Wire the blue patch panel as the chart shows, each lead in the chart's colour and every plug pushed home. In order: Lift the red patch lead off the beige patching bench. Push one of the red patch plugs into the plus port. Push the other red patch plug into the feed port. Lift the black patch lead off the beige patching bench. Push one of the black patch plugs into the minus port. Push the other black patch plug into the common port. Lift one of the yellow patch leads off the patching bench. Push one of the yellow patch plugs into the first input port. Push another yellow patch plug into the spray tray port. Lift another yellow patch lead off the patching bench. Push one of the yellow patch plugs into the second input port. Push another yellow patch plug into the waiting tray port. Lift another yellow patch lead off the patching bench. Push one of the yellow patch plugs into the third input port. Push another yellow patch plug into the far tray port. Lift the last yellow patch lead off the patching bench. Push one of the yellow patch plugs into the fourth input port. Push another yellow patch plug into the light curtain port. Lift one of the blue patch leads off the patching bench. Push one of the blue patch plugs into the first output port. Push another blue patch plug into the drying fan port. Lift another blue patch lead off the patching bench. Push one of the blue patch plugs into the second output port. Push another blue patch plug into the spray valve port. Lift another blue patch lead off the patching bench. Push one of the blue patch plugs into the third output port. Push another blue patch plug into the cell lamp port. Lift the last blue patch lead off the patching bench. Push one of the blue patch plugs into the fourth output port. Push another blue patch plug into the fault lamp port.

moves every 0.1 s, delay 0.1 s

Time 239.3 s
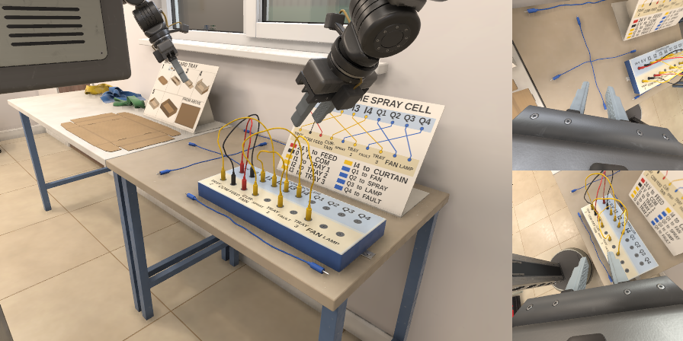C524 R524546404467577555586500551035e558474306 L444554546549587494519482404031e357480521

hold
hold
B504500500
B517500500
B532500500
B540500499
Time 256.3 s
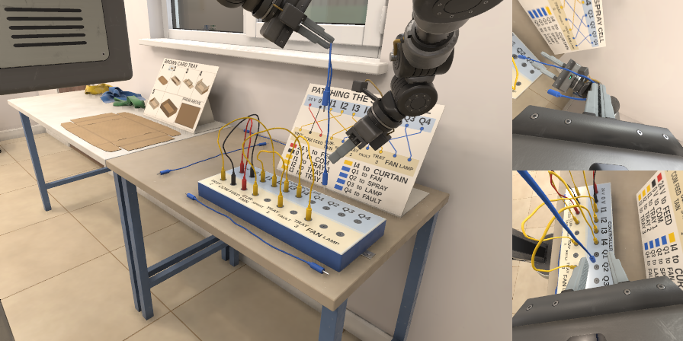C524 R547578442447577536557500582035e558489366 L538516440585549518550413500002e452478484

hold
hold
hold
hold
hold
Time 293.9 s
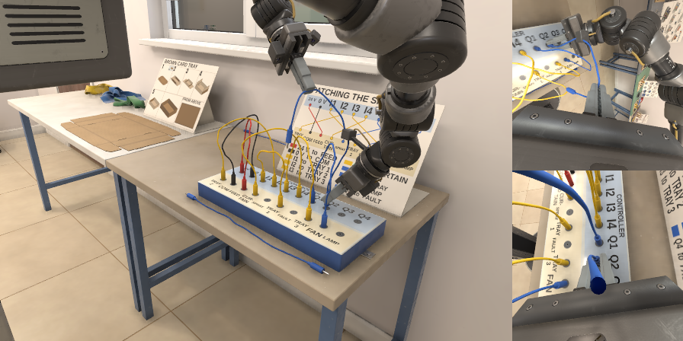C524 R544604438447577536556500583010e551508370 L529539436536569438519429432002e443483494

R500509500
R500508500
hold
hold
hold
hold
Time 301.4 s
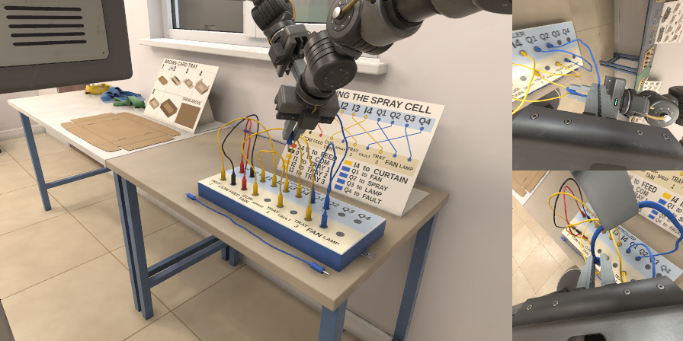C524 R520563433479578558597513518011e562487340 L530540437536569437519429432008e443482494

hold
hold
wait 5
L498499499
hold
hold
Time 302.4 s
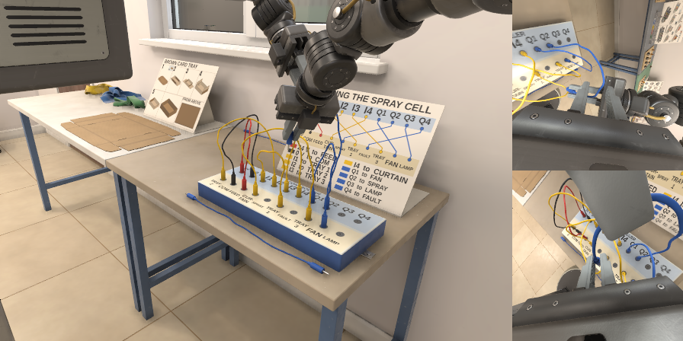C524 R520563433479578558597513518011e562487340 L529540436536569437519429432030e443482494

hold
R494501497 L500499501501498500500
R488503493500501499500 L499498503501496500500
R479506487501502498500 L498496505502492500500
R471510484501503498500 L498494506502489500500
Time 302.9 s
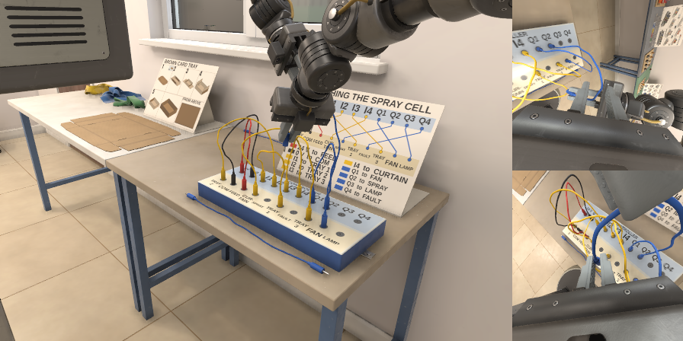C524 R515564430481578559598511517011e562489340 L529539438539570441523430432030e441482496

R465518485501505497500 L498492507503485500500
R464525490502506496500 L498491508503483499500
R469534500502506496500 L497492509503483499500
R476540508502506496500e483548518 L496492509503483500500
R485542516502506496500e482546516 L496491508503483500500
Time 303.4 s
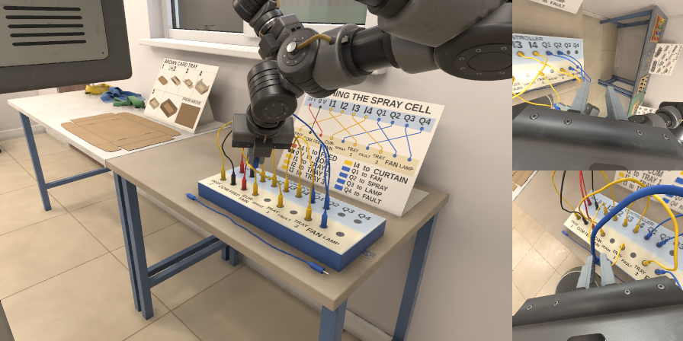C524 R500576427490578562599506509011e559502344 L528535441553572456539433437030e437482500

R493539520502505496500e482540513 L496491507503483500500
R503532523502504497500e485528512 L496492505503486500500
R511525524501503498500 L497494504503489500500
R518519526 L498496503502493500500
R521514525 L499498502501496500500
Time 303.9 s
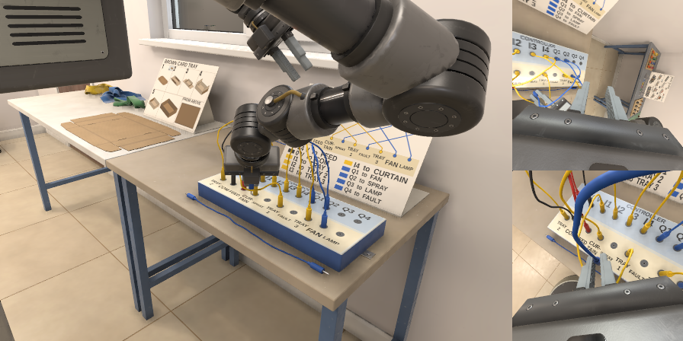C524 R500593437499577564600500502011e551519352 L526531444562574474554436445030e436479502

R521510522
R518507518
R513505513 L499500499
R508503508
hold
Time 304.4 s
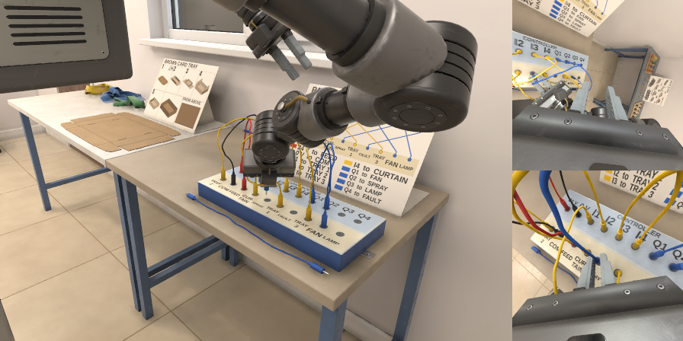C524 R509598447499577564600501502011e550520356 L526531444562574476555436446030e436478501

R501500501
hold
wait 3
R500501500
R500503500501500499500
R500505500
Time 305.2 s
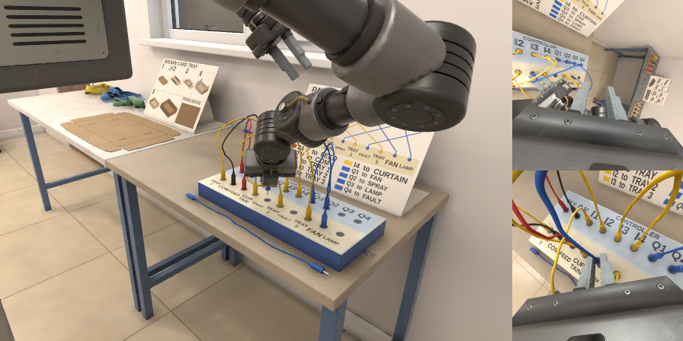C524 R509598447499577564600500502011e550520357 L526531444562574476555436446030e436478502

R499507499
R500508500e498503501
R500510500e498503501
R500510500e497505501
R499510499e497506500
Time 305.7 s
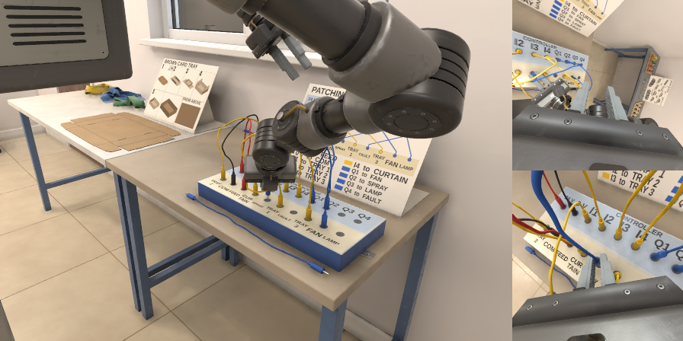C524 R510601448499576565600500502011e549522357 L526531444562574476555436446030e436478502

R500511500e497506500
R500510500500500500500e497505501
R500509500
R500508500
R500506500
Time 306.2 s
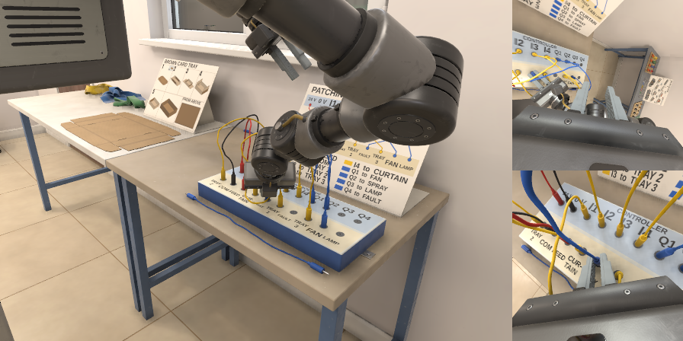C524 R509605447499575566600500502011e548524357 L526531444563574476555436446030e436478502

hold
hold
R500504500
R500502500499500500515
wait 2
R500501500
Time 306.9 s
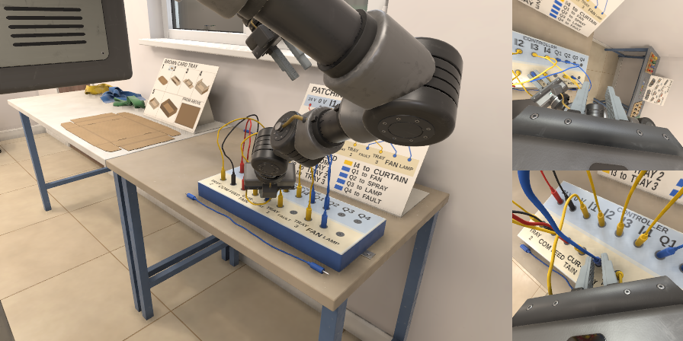C524 R509606447499576565600500502026e548524357 L526531445562574476555436446030e436478502

hold
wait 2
R501496497 L497502500501502500500
R501491493 L493503501502504501500
R501484486 L488506502504508502500
R500477480 L483507502506511502500
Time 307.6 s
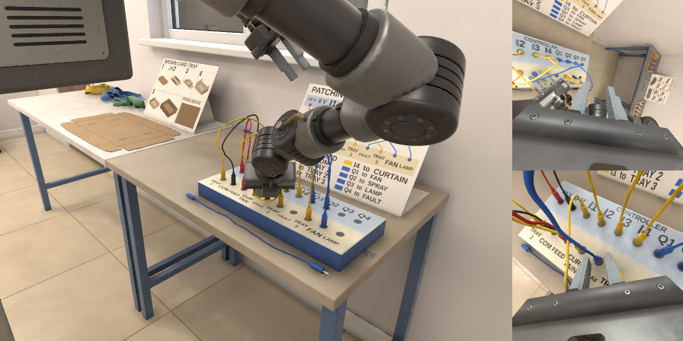C524 R509603446499576565600500501026e549522354 L524532445561575475553438443030e435478502

R500468474500499500500 L478510503508514502500
R500460471500498500500e516473475 L474511504509515503500
R499454472500497500500e517467477 L473511504509516503500
R499450474500494500500e517461479 L473511504510517503500
R499447480500491500500e516456485 L473513504510517503500
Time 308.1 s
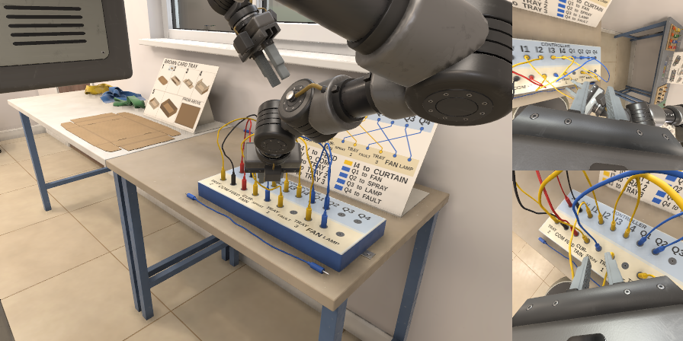C524 R510587434498576565600500504026e556512344 L514536446552581472541448425030e431476505

R501445485499489500500 L473513504509517504500
R506446489499487501500 L473514505509517504500
R514449491499485500500 L473514505509517504500
R525458492499484500500 L474514505509517503500
R535465493499484500500 L475515505510517503500
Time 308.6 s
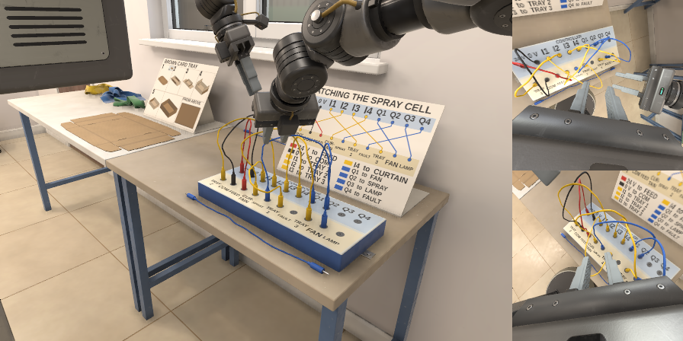C524 R512560426486576563597499523026e562489335 L500543449539588473518464409030e428473507

R545476494500485501500 L476517505510517503500
R552485495500485501500e499482480 L476518504509517504500
R556493496500486500500e500485490 L476520505509517504500
R557496497500487500500 L477522505509517504500
R557498497499487500500 L478525505509517504500
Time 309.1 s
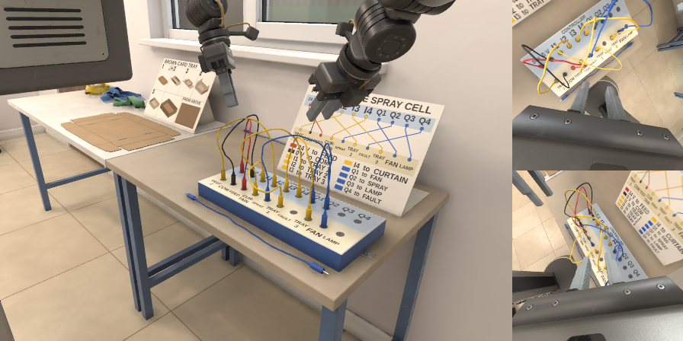C524 R538548422468576556587500550026e562477324 L486553451525595479487481403030e427473508

R556499497499487500500 L479526505509517504500
R554504497500486499500 L480529505509517504500
R550511498500485499500 L481532505508517505500e510510493
R539521500499485500500 L483536504508517505500
R527531503499486500503 L485540504508517505504
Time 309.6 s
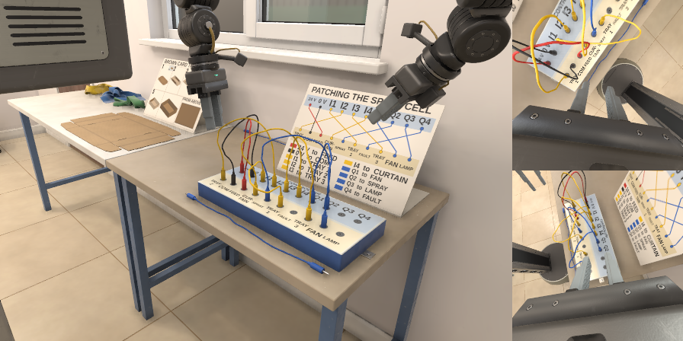C524 R563550421456576548574500568026e563475334 L477566453514598487462493408030e430477506

R509542506499487499500 L488546504507517505500
R495549509500489499508 L490548504507516505500
R485547511500492499500 L492546502506514504497
R483539511500496499510 L495539501505511503500
R485528509 L497529500503508502500
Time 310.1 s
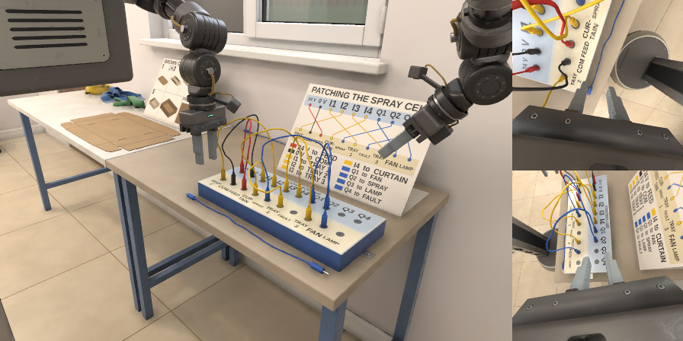C524 R567569424447576537558500582026e561484356 L471589455503600497438499422031e437490499

R489517506 L499517500502504501500
R494508504500500500500 L500507500501502500500
hold
hold
hold
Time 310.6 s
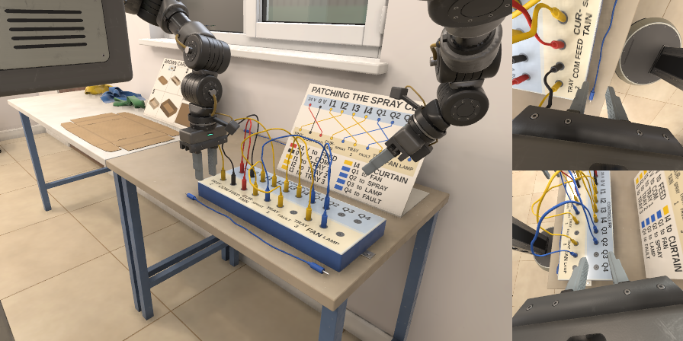C524 R563578427447576537556500583036e560490359 L470597455500600500431500427031e439496496

hold
L501505498500499500503
L503511495500498500493
L504519493500498501500
L505524492500498500488
L505529492500498500500
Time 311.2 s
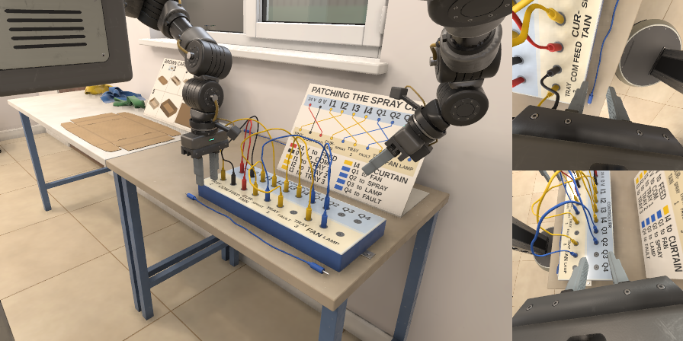C524 R563578427447577537557500582036e560490359 L471601454500600500433500426033e440499494

L504530494e504519486
L502528498
L500523500
L499519500
L500514500
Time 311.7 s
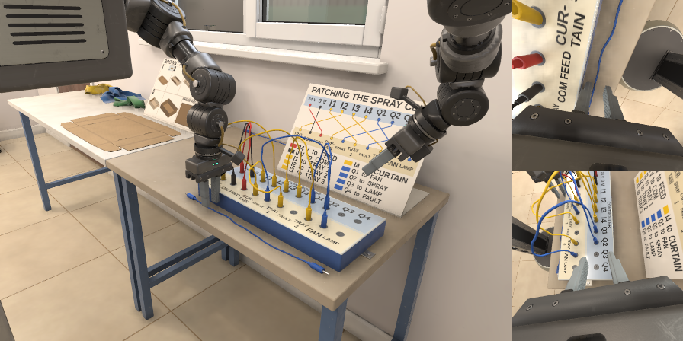C524 R563578427447577537557500582036e560490359 L473616452499600500434500425022e442508488

L500509500
L500505500
hold
hold
hold
